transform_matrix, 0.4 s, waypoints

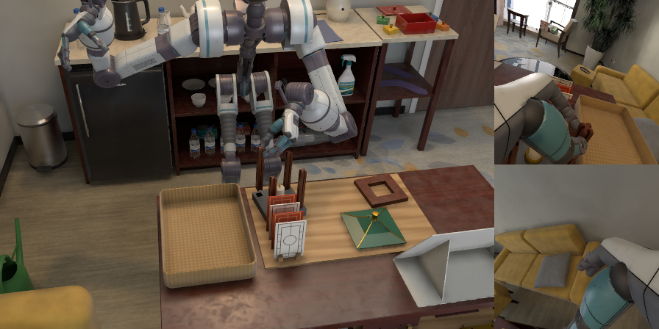R 394 -653 1257, 75 33 -58, 18 -94 -29, 119, tips 21 -14 152, 30 130 154, 6 130 155. L 723 -68 1020, 19 -76 -62, -97 -25 1, 5, tips 22 -40 153, 24 -75 155, 9 -56 78. Base. Camera 2075 -376 2015, -78 14 -61, 17 99 1
right matrix: 0.636 0.184 0.750 0.394 -0.113 -0.939 0.326 -0.653 0.764 -0.291 -0.576 1.257; gripper: 0.119; thumb: 0.021 -0.014 0.152; index: 0.030 0.130 0.154; middle: 0.006 0.130 0.155
left matrix: 0.162 -0.969 0.189 0.723 -0.600 -0.249 -0.761 -0.068 0.784 0.010 -0.621 1.020; gripper: 0.005; thumb: 0.022 -0.040 0.153; index: 0.024 -0.075 0.155; middle: 0.009 -0.056 0.078
base: 0.000 0.000 0.000

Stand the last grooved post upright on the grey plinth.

right matrix: 0.636 0.184 0.750 0.394 -0.113 -0.939 0.325 -0.653 0.764 -0.291 -0.576 1.257
left matrix: 0.162 -0.968 0.190 0.723 -0.599 -0.249 -0.761 -0.068 0.784 0.009 -0.620 1.009; gripper: 0.000; thumb: 0.023 -0.050 0.150; index: 0.025 -0.065 0.152
